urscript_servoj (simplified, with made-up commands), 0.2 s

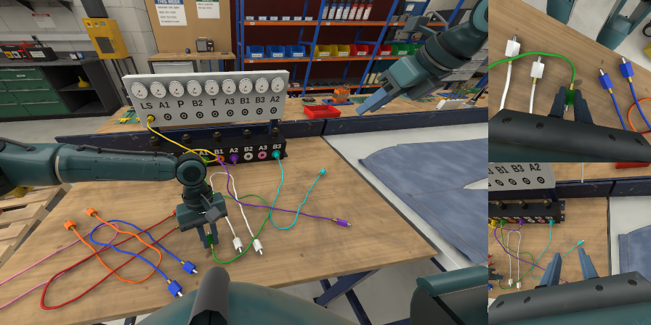R joints 116 77 -82 107 96 -89 16, 459 -372 301, 51 13 -85, 25 -97 1, 32. L joints 94 26 -108 109 109 -72 -90, 327 46 18, -32 -8 -94, -24 97 0, 16. Torso joints 330. Base. Camera 114 -13 449, 77 -11 -63, -15 -99 0
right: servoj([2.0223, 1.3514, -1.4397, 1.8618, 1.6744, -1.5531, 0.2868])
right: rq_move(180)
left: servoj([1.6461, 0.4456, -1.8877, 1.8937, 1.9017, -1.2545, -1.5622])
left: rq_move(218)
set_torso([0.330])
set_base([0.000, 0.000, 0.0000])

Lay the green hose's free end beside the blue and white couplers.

right: servoj([2.0190, 1.3541, -1.4418, 1.8654, 1.6724, -1.5485, 0.2872])
left: servoj([1.6516, 0.4505, -1.9068, 1.8938, 1.8993, -1.2245, -1.5331])
left: rq_move(255)
set_torso([0.332])
